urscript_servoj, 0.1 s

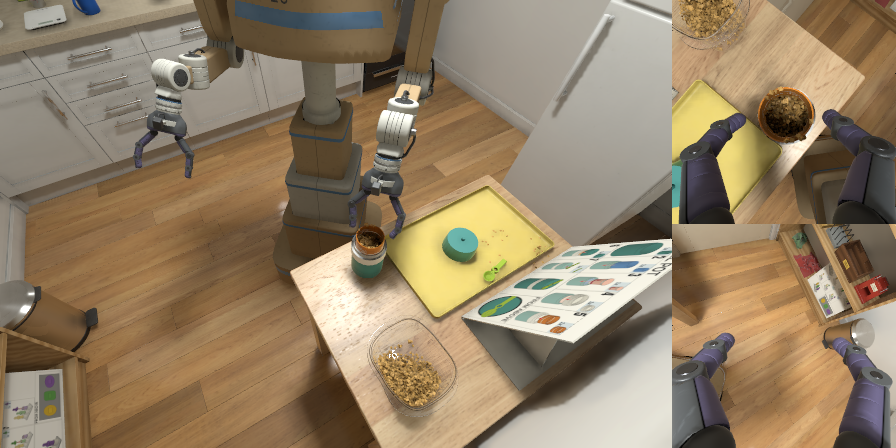R joints -14 4 -2 125 20 -71 56, 380 -340 208, 61 -13 -78, 19 -93 31, 106, tips 0 -62 146, 0 61 147. L joints 1 0 -5 108 -1 -79 90, 431 240 176, 49 -5 -87, -11 -99 0, 83, tips 0 50 146, 0 -50 147. Torso joints 652. Base. Camera 871 262 805, -56 -15 -82, -23 97 -2
servoj([-0.2511, 0.0782, -0.0331, 2.1734, 0.3524, -1.2451, 0.9737]) # right
rq_move(40) # right
set_thumb([0.000, -0.062, 0.146]) # right
set_index([0.000, 0.061, 0.147]) # right
servoj([0.0125, -0.0053, -0.0860, 1.8778, -0.0254, -1.3743, 1.5718]) # left
rq_move(88) # left
set_thumb([0.000, 0.050, 0.146]) # left
set_index([0.000, -0.050, 0.147]) # left
set_torso([0.652])
set_base([0.000, 0.000, 0.0000])

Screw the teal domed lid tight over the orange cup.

set_thumb([0.000, -0.061, 0.146]) # right
servoj([0.0163, -0.0073, -0.0850, 1.9148, -0.0230, -1.4184, 1.5689]) # left
set_index([0.000, -0.049, 0.147]) # left
